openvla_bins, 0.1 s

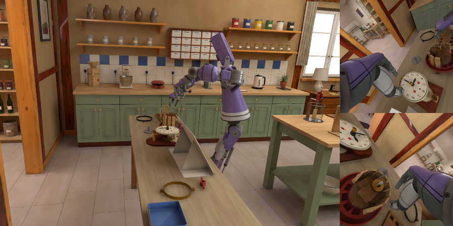R 26 -69 2301, -18 89 43, -88 5 -47, 23, tips 15 21 124, 15 73 125, 7 43 74, -10 40 66. L 70 -120 1913, -4 96 28, 91 15 -39, 21, tips 15 -22 124, 15 -72 125, 6 -43 74, -10 -40 66. Base. Camera 779, 5 -96 -27

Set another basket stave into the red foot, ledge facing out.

126 126 135 126 142 131 60 128 128 128 128 128 128 128 128 128 128 128 128 128 128 128 128 128 128 57 128 128 128 128 128 128 128 128 128 128 128 128 128 128 128
